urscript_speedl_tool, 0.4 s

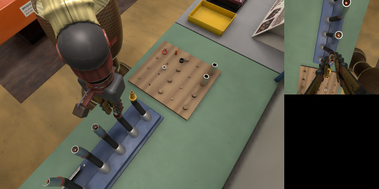R -110 510 206, -1 100 0, -92 -1 39, 18. Camera 711, -4 90 44, 100 5 0

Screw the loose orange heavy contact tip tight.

speedl(in_tool([0.001, -0.001, 0.000, 0.00, 0.00, -0.05]), a=5)
rq_move(255)
